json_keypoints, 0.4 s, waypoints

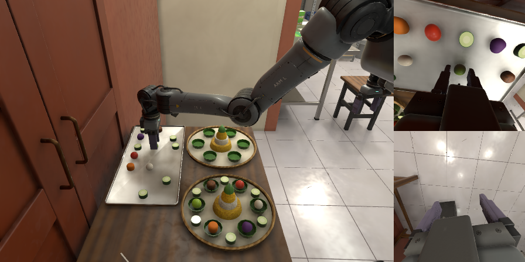R 418 -349 851, 0 0 -100, 0 -100 0, 94. L 399 673 840, 0 0 -100, 97 -25 0, 42. Base. Camera -469 709 1462, 81 -20 -55, -24 -97 0
{"right": {"points": [418.0, -348.6, 971.1, 418.1, -291.7, 851.0, 418.0, -405.7, 851.1]}, "left": {"points": [399.1, 673.4, 960.2, 428.7, 665.5, 840.1, 369.0, 681.0, 840.2]}, "base": [0.0, 0.0, 0.000]}

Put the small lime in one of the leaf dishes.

{"right": {"points": [418.1, -348.4, 971.0, 418.1, -291.4, 851.0, 418.1, -405.4, 851.0]}, "left": {"points": [399.5, 673.8, 955.2, 421.7, 668.1, 835.2, 377.4, 679.5, 835.2]}, "base": [0.0, -0.1, 0.000]}
